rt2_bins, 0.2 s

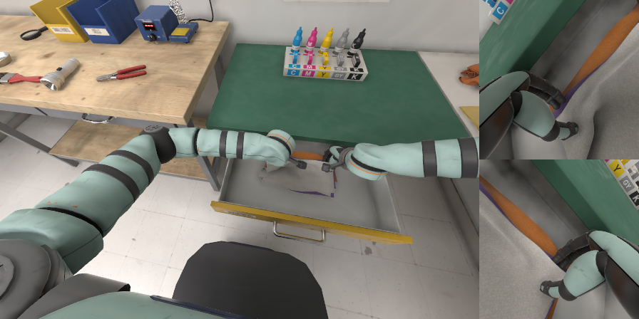R 509 -226 728, -7 0 -100, 100 -1 -7, 29, tips 13 19 104, 18 60 105, 3 60 105. L 512 -44 729, -7 0 -100, -100 7 7, 32, tips 13 -17 105, 18 -62 105, 4 -62 105. Base. Head 10 46. Camera 199 13 1244, 48 12 -87, 17 -98 -4

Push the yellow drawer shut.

0 128 128 133 126 128 126 165 128 128 128 128 128 128 128 128 128 128 128 132 129 126 128 155 128 128 128 128 128 128 128 128 128 128 128 128 128 128
